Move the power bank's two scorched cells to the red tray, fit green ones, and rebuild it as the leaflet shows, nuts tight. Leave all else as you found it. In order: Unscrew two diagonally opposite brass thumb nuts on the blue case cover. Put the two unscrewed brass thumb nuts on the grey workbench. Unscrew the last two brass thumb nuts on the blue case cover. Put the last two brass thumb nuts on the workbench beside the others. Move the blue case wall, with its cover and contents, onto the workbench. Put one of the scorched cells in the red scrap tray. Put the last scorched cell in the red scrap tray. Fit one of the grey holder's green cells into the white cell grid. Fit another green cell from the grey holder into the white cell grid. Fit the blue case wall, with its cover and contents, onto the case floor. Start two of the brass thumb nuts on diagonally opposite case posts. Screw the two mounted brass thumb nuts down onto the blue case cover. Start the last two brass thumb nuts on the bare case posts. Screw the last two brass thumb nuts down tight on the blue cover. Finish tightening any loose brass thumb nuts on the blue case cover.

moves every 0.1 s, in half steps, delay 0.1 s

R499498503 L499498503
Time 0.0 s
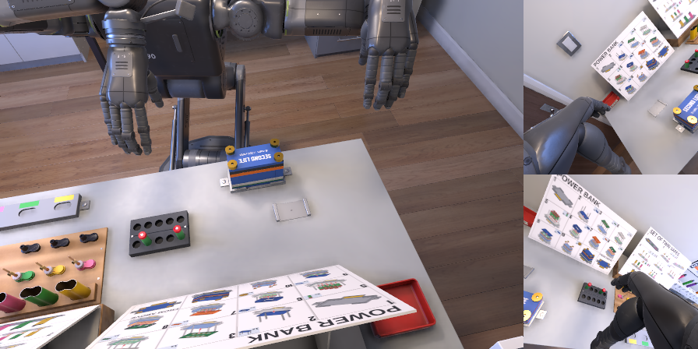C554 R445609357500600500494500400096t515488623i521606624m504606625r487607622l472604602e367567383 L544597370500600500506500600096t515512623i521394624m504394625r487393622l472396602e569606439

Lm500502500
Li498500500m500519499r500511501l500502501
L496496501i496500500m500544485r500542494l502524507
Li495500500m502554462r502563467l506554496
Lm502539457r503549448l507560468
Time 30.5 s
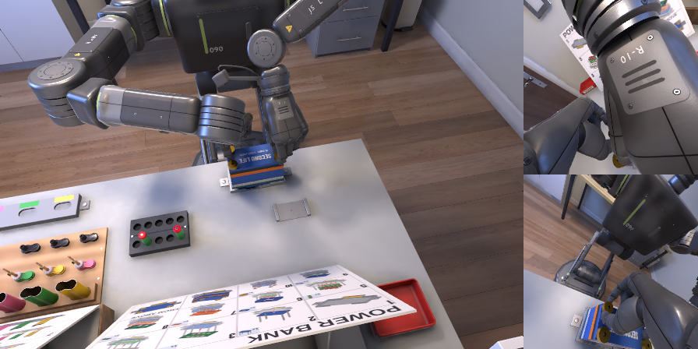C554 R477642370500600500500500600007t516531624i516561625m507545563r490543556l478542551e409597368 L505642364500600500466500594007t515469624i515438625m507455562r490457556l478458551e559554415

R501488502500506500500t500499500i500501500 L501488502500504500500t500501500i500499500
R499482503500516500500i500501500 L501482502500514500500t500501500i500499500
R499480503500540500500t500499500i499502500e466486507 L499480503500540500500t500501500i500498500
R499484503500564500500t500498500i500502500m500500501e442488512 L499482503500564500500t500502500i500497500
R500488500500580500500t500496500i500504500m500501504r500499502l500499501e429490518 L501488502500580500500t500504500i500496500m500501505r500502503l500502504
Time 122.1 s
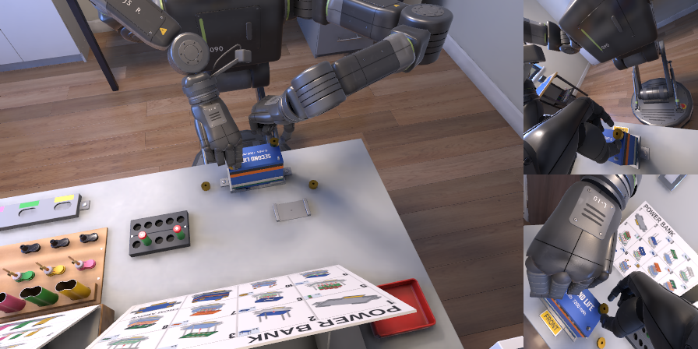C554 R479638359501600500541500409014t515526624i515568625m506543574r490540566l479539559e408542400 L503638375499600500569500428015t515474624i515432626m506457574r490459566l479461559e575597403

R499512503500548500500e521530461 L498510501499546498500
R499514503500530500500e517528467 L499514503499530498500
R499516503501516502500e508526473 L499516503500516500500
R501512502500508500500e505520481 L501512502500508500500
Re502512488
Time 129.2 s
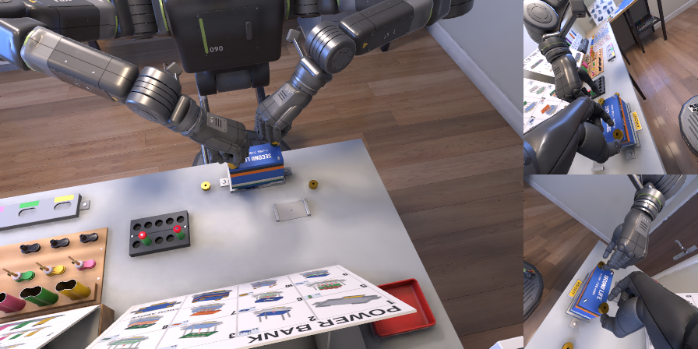C554 R479638360500600500600500501014t515527624i515568625m506543574r490540566l479539559e384570383 L503638375501600500593499536014t515474624i516432625m506457574r490460566l479461559e592585422

R501496502500560500500e562394559 L499498503499562503500
R499498503499546498500 L501498502500546500500
R499496503499540498500e570428550 L501498502499538498500
R499496503500538500500e554452537 L499498503499536498500
R499498503501536502500e539472523 L499500503500538500500
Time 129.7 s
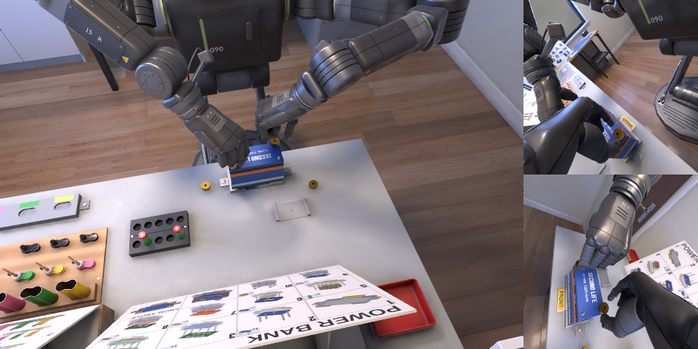C554 R479638360500600500587500450014t515527624i515568625m506543574r490540566l479539559e399545398 L503638375500600500599500483014t515474624i515432625m506457574r490460566l479461559e587592414

R498500501500540500500e535480518 L498500501500540500500
R500498500500548500500e531484513 L498498501500546500500
R501498502498554501500e518498497 L498496501499552498500
R501498502498558501500e508512482 L499498503499558498500
R500498500499560498500e506520472 L498500501500560500500
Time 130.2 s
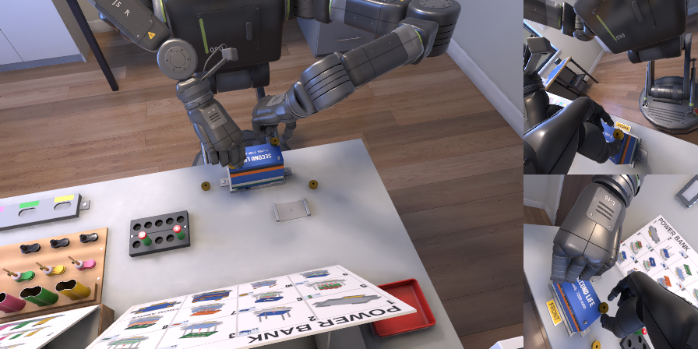C554 R479638360499600500561500420014t515527624i515568625m506543574r490540566l479539559e407540402 L503638375500600500584500446014t515474624i515432625m506457574r490460566l479461559e580595407

R498500501499566498500e516524465 L498502501502564499500
R499504503500566500500e525528460 L498504501499564498500
R500512504500550500500e523530461 L499510503499550498500
R501516502500530500500e516528465 L501516502500530500500
R501514502500516500500e508526473 L499516503500516500500
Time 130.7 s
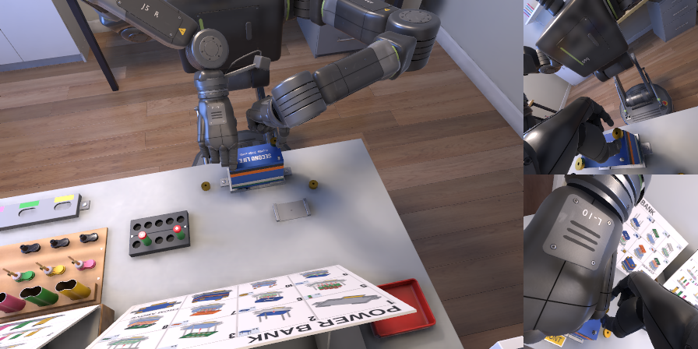C554 R479639360500600500511500401014t515527624i515568625m506543574r490540566l479539559e411546394 L503639375500600500544500410014t515474624i515432625m506457574r490460566l479461559e569597399

R501510502500508500500e503520480 L499512503499508498500
R499506503
L499500503500500500500
R499500503 L499498503
hold
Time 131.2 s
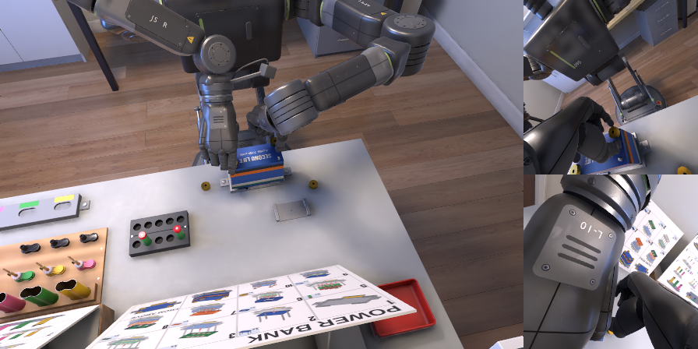C554 R479642360500600500503500400014t515527624i515568625m506543574r490540566l479539559e412550390 L503642375500600500537500407014t515474624i515432625m506457574r490460566l479461559e567598398

Rt500502501i499497500 Lt500497500i499502500
R498498501500498500500t501504501i500495500e493508494 L500498500500496500500t500496500i499504500
R500496500500494500500t500504500i500495500e487516488 L500498500500494500500t500496500i500504500
R501498502500492500500t500506500i500494500e483518485 L501496502500492500500t500496500i500505500
R499498503500492500500t500501500i500494500e484518487 L501496502500492500500i501505500
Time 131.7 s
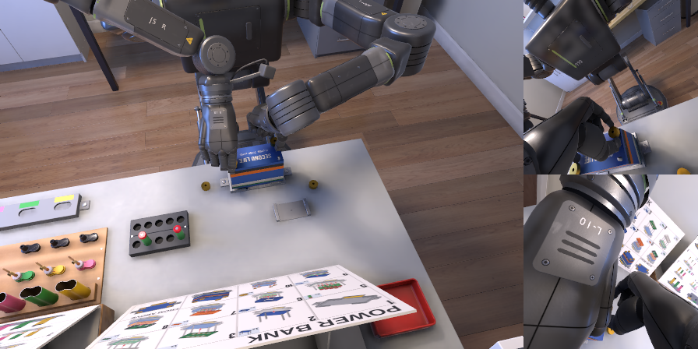C554 R479642360500600500505500400009t515529625i515564626m506543574r490540566l479539559e410552389 L503642375500600500539500408010t515471624i515435625m506457574r490460566l479461559e567598398

R499498503500490500500t500502499i500498499 L501498502500490500500t500498499i500503499
R498498501500484500500t501508497i502492497m500500499r500500499l500500499 L499498503500484500500t501492497i501509497m500499498r500500498l500500499
R499498503500472500500t501515495i502486495m500500497r500500497l500500497 L499498503500472500500t502486496i502515495m500500497r500500497l501500497
R499498503500456500500t501518494i503483494 L501498502500456500500t502484495i503516495m500500497e532498520
R501498502500440500500i503483494m500500497r500500497l501500497 L501498502498440501500m500500497r500500497l501499497
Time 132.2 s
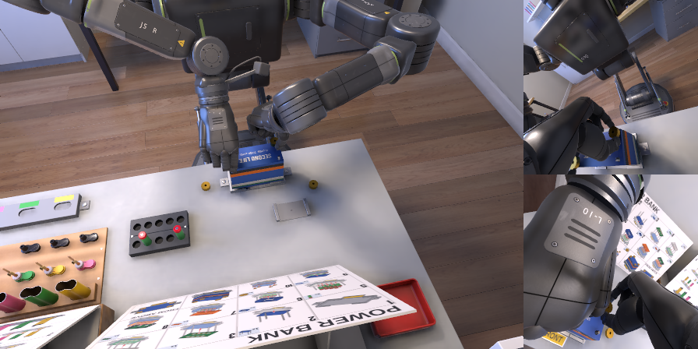C554 R479642360500600500519500402007t516531624i516562625m506544573r490540564l479539558e405555387 L503642375500600500552500415007t515469624i515437625m506456572r490460564l479461558e571598400

R501498502500430500500m500500497r500500497e435526500 L501496502498430501500m500500497r500500497e552490539
R499496503499424498500m500500497l501501498 L501496502500424500500m500500497l500500498
R499496503500424500500m500500497r500500497l500500498e439548492 L501498502500424500500t504485495m500500497r500500497l500500498
R499498503500428500500 L499498503498428501500
R500498500500430500500m500500497r500501497l500500498e457562483 L499496503498430501500m500500497r499499497l500499498e537480543
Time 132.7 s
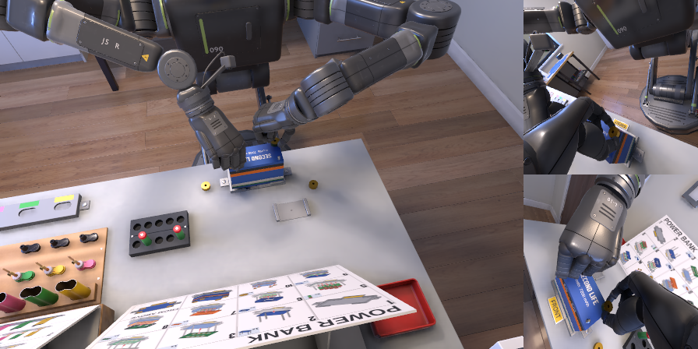C554 R479642360499600500573500431006t515532624i516562625m506544568r490540560l479540554e389563386 L503642375500600500592500461006t514468624i516438625m506456568r491460560l479460554e583596410

R501498502499428498500e459588473 L499496503500430500500t504487496i501512496m500500497l500499498
R499498503499428498500m500500497l500501498e467598470 L501498502501430502500t504492498i500507498m500500497
R498498501500428500500 L500498500500428500500t504494499i500505499m500499498r500499499l500499499
R498498501501426502500t502516495m500501498r500501499l500501499 L499496503500426500500t503493499r500498499
R499498503500422500500 L499498503500424500500m500499500e505444528
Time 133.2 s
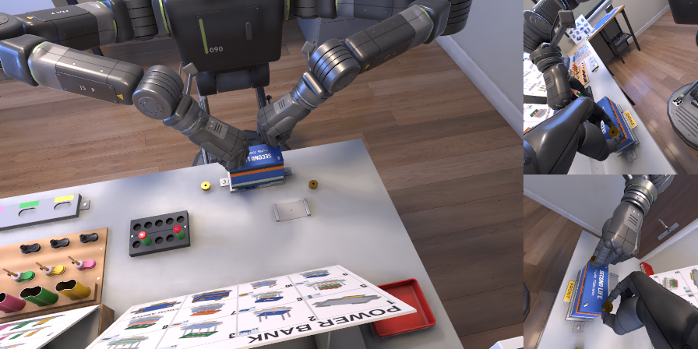C554 R479642359500600500599500487006t515532624i516562625m506544564r490541557l478540552e380583380 L503642374500600500597500523007t516469624i516437625m506456563r490459557l478459552e591589420

R499498503500422500500 L499498503500424500500t502492498i501507498
R499498503500422500500t502516495r499501499l500501499 L499498503500422500500t501494498i500506498
R499498503500422500500e553528472 L499498503500422500500t501493498
R498498501500422500500 L499498503500422500500t502492498i501508498
R498498501498422501500 L498498501500422500500t502490497i501510497
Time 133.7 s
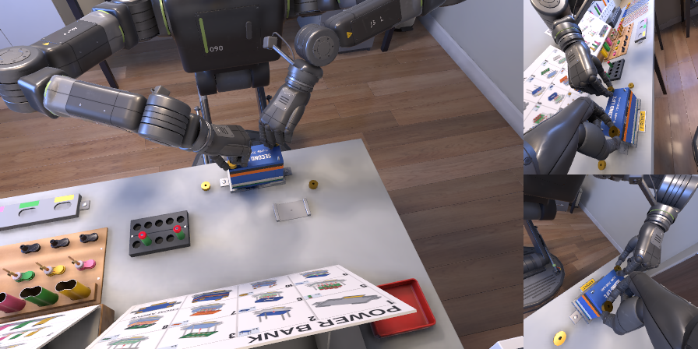C554 R479642360500600500584500554007t515532624i516562625m506545563r490542556l478542551e390594373 L503642375500600500560500580007t515468624i515437625m506455563r490457556l478458551e589576424

R496498501498424501500e567508479 L498498501498424501500t502488496i502512496e447466465
R496498501498424501500 L498498501500422500500t502486496i502513496
R498498501500424500500e573496488 L498498501500422500500t502485495i502514495
R498498501501424502500 L498498501499424498500t502488497i502511497m500500499r500499499
R498498501499424503500e569490496 L498498501499424498500
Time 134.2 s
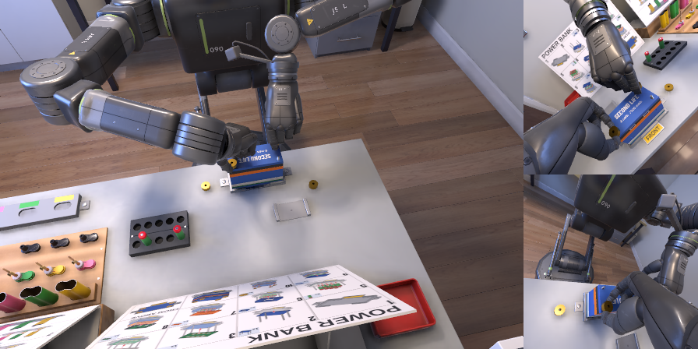C554 R479642360501600500529500596006t515532624i516562625m506545563r490543556l478542550e407597368 L503642375499600500495500600006t516468624i515438625m506455563r490457556l478458551e576568415

R499498503498424501500 L499498503500424500500t502487496i502512496e424478466
R498498501498436501500 L499498503500434500500t503485495i502514495
R498498501500450500500e539490501 L498498501500450500500t502485495
R498498501501470502500 L498498501502470499500t502490497i501508497l500500499
Rt504516495r500501500 Lt501494499i500505499
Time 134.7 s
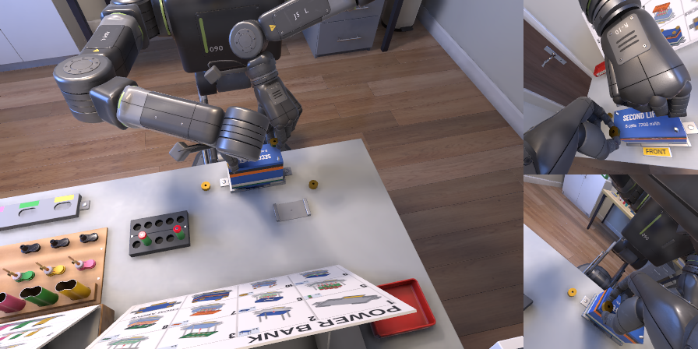C554 R479642360501600500469500595006t514532624i516562625m506545563r490543556l478542550e421594368 L503642375500600500439500579006t516468624i516438625m506455562r490457556l478458551e559563407

Lt502494498m500500501
Lr500500501l501500501
Rt503515496i502484495 Lt502494498i501505498l500500501
R498496501t501507498i500493498 Lt500497499i500502499
R498494501t500499500i500501500e499486503 L499494503t500500501i500499500m500500499r500500499l500500499
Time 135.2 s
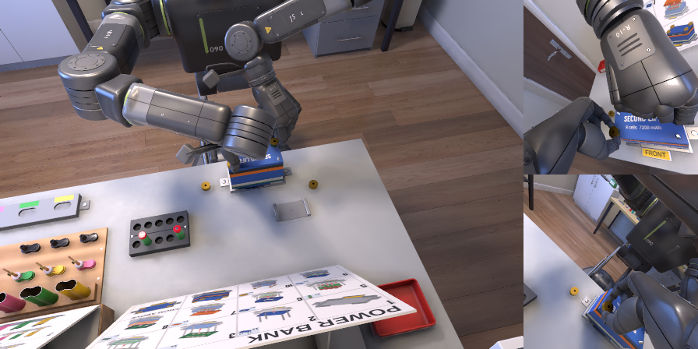C554 R479642360500600500464499593007t515532624i516562625m506545563r490543556l478542550e423594368 L503642375500600500435500576008t516469624i516438625m506455563r490457556l478458551e558563407

R499490503497504499500e497478503 L499490503498504501500t500501500
R499484503497510499500t501498500i501501500e495476504 L499484503498510501500t500502500i500498500
R499480503500532500500t500498500i500501500e482484503 L499480503500530500500t500502500i500498500
R499482503500558500500t500497500i500503500e461494500 L499482503500556500500t500503500i500497500m500500501r500500501l500500501
R501488502499582498500t500497500m500499503r500498502l500499502 L500488500500582500500m500501506r500501502l501502503e582518538
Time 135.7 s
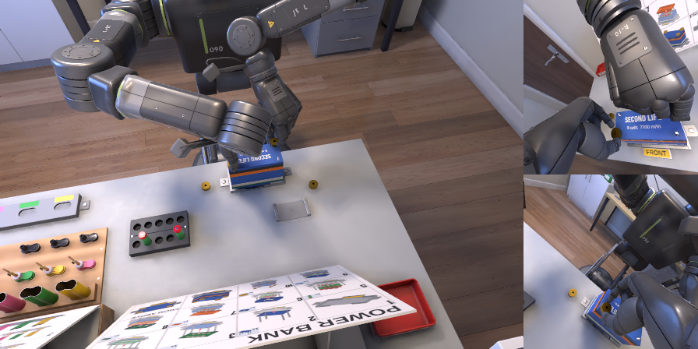C554 R479640360500600500474500597010t515529624i516564626m506545563r490543556l478542550e421589368 L503639375500600500443500582011t515471624i515435625m506455562r490457555l478458550e560562409

R501490502499598498500i499502500m500499507r500499503l500499503 L501490502500600500500t500502500m500502507r500502506l500501504e595532548
R499494503500606500500m500498507r500498507l501498506 L500494504500606500500m500502507r500501504l501502506e601546552
R499496503502606499500m500500503r500500505l501499503 L500498504500604500500m500500505r500501506e587548551
R499496503501598497500m500500502r500500502 L501498502500598500500m500499504r500501505l500500503e568540546
R498496501499588498500m500500502r500500502l500500502 L500498500499588503500m500499503r500502503l500500502
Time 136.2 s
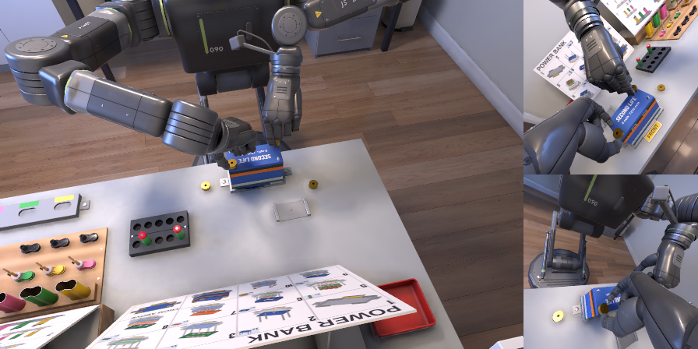C554 R479638360499600500556501583013t515527624i515567626m506543570r490541562l478540556e400587371 L503638375501600501524499597014t515474624i516433625m507458571r490459562l479461557e583570420

R499498503499580498500m500500502 L498498501499580503500r500500502
R499500503499578498500m500500502r500500502 L498498501501578502500
R498498501499578498500m500500502r500500502l500500502 L500498500501578502500m500500501l501500501e517562489
R498496501499578498500m500500502 L500498500501578502500
R501496502499576498500m500501502r500499501l501500501e488428539 L501500502500578500500
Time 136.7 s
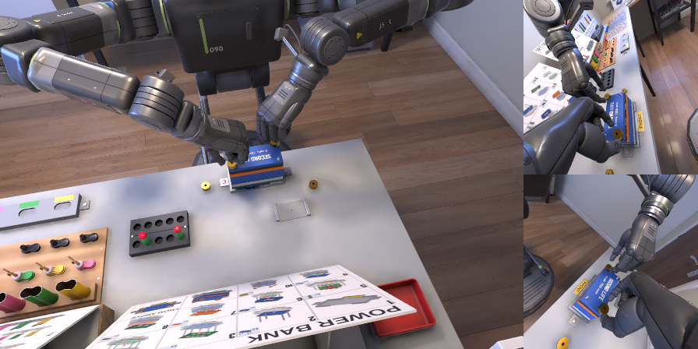C554 R479638359499600500598501522014t515527624i515567626m507543573r490541564l478540558e385580379 L503637375500600500584500554014t515474624i516433625m507457574r490460566l479461559e592582424

R501498504499574498500r500499501 L499498503498576501500
R500498504500574500500l501499501 L499498503498574501500
R500498504500568500500 L501498502500568500500
R501496502500564500500 L500498500500564500500
R499496503500560500500e559430539 L500500500500560500500e465512462
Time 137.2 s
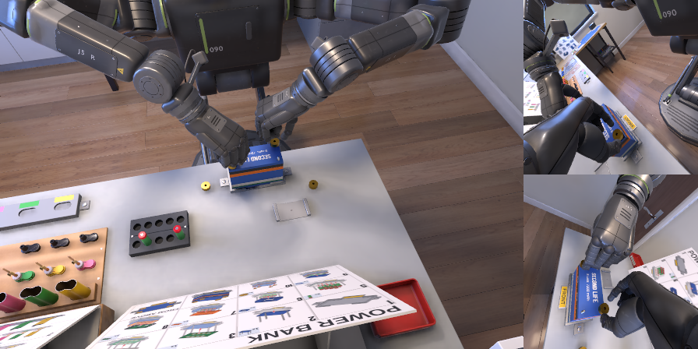C554 R479638360500600500590500457014t515527624i515567626m507544574r490540566l479539560e388558390 L503637375500600500600500491014t515474624i516433625m507457574r490459566l479461559e588594415

R499498503500564500500e538470515 L499500503499564498500
R498498501500572500500e525502488 L498498501499570498500
R500498500500580500500e525520471 L498498501500578500500
R502498499497578499500e532528461 L498500501500576500500
R501504502497574499500 L499504503499574498500
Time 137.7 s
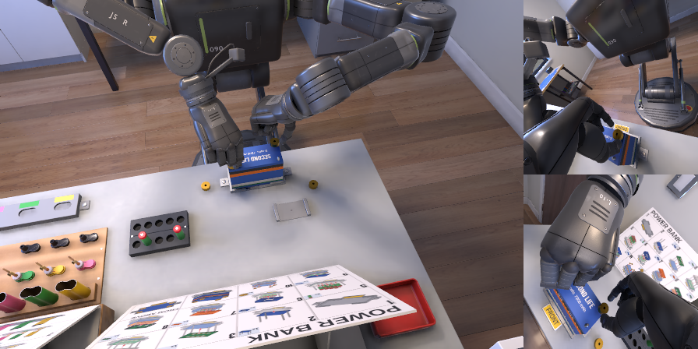C554 R479638360500600500549500413014t515527624i515567626m507544574r490540566l479539560e399550393 L503637375500600500575500434014t515474624i516433625m507457574r490459566l479461559e577597405

R501508502500560500500 L499506503499558498500
R501512504500540500500 L499514503499538498500
R501514504500522500500 L501516502500522500500
R499514503500510500500 L500514500500512500500
R498510501 L498508501
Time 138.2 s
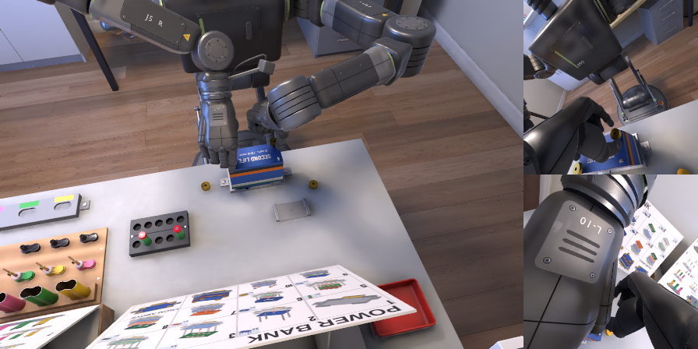C554 R479640360500600499505499400014t515527624i515567626m507544574r490540566l479539560e409552389 L503640375500600500539500408014t515474624i516433625m507457574r490459566l479461559e568599398

R499504503500502500500 L499504503
hold
L501498502
Ri500497500 Lt500499500
R500498500500498500500t500504501i500494500 L498498501500498500500t500495500i500504500
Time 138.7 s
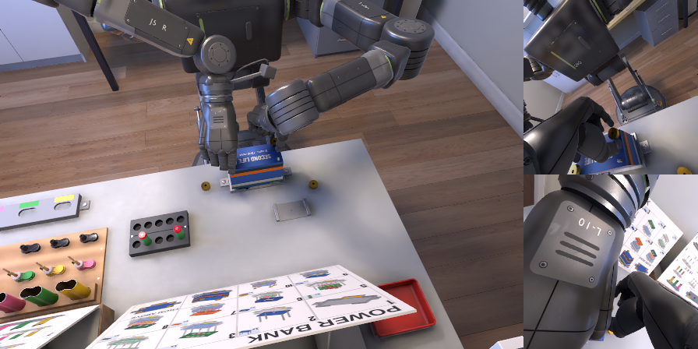C554 R479642360500600499503499400014t515527624i515567626m507544574r490540566l479539560e411552388 L503642375500600500537500407014t515474624i516433625m507457574r490459566l479461559e567600398

R500496500500494500500i500494500 L499498503500494500500
R501496502500492500500t500505500i500493500 L499498503499492498500t500496500i500504500
R499496503500492500500t501503499i501496499 L501498502499494498500t500501500i500504500
R499498503500492500500t501508497i502491497m500500498r500500499l500500499 L499498503500492500500t500499500i500501500e506494504
R499498503500488500500t501513496i502486495m500500497r500500497l500500497 L499498503500488500500t500493498i500505498m500500499r500500499l500500499
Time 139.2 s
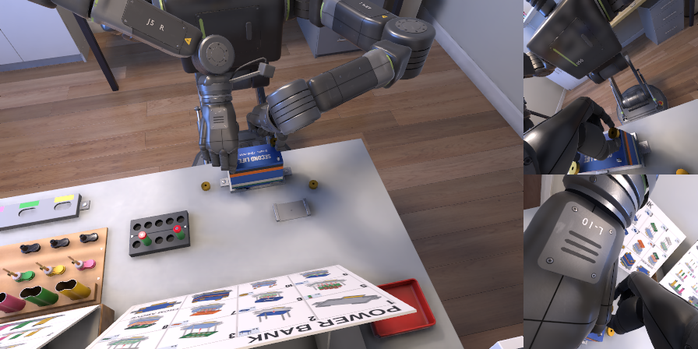C554 R479642359500600500508500400009t515529625i515562626m507544574r490540566l479539560e409553388 L503642375501600500541500409009t515471625i515436626m507457574r490459566l479461559e568600398

R501498502500476500500t501515496i502485495m500500497l501500497 L501498502500476500500i501506498m500500497r500500497l500500497
R501496502500462500500i502484495m500500497r500500497 L501498502498462501500
R499496503500446500500m500500497r500500497l501501497 L499496503498446501500t501494499i501506499m500500497r500500497l500500498
R499498503500434500500m500500497 L499496503500432500500t502494499m500500497r500500497l500500498e552492537
R499498503500426500500m500500497r500500497l500500498e428544492 L501498502501426502500t502493498i500507498m500500497l500499498
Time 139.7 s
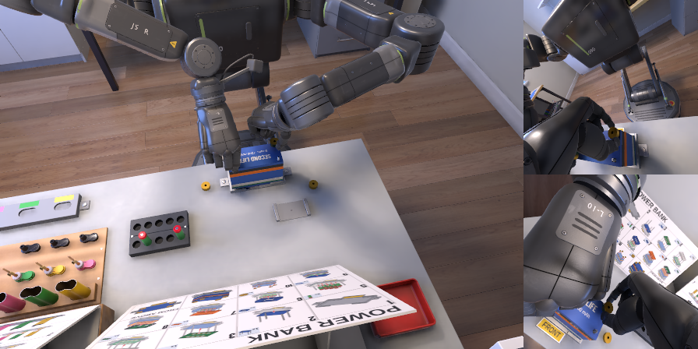C554 R479642359500600500535500406007t516531624i515561626m507544570r490540562l479539556e401556387 L503642375501600500565499424007t514469624i516437625m507457571r491460563l479460556e574600402

R499498503502424499500m500500497r500500497l500500498 L501498502499424503500t503491498i501508498m500500497r499500497l501499498
R499498503502426499500 L501498502498426501500t503490497i501509497m500500497l500499498
R501498502500428500500m500500497r500501498l500501498e453560484 L501496502500428500500t503488497i502511497m500500497r500499497l500499498e541482544
R501498502499428498500e452592472 L501498502500428500500t503487496i502512496m500500497l500500498
R498498501499426498500t500514496m500500497r500501498e464600469 L501498502500428500500i502513496r500499498l500499498
